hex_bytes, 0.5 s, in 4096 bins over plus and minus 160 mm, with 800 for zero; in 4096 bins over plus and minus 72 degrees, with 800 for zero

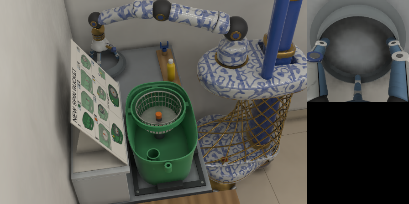R -314 1341 1587, -1 100 0, -92 -1 -40, 142, tips 0 -79 148, 69 39 148, -69 39 148. Base. Camera 1386, -3 72 69, 100 4 0

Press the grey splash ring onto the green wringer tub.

BE16B847B7FA7FC8010008007D97EF8188147E67E98157E6800800800
